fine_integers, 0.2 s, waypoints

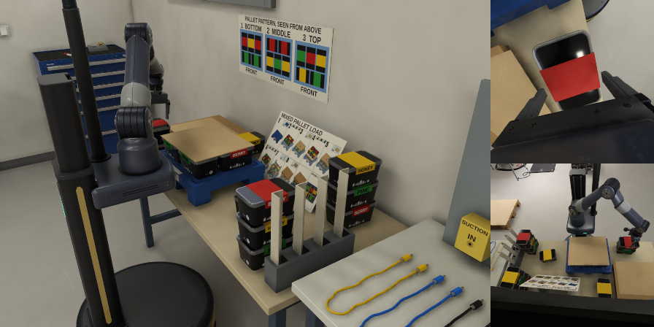R 267 483 197, -11 0 -99, -99 -1 11, 110. Base. Camera -231 -1360 841, 43 79 -44, 88 -48 -2
26677,48302,19651,21749,-21488,-1239,11000,0,0,0

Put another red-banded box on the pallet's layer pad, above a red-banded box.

26727,48408,18010,21815,-21423,-1234,11000,4,-1,0
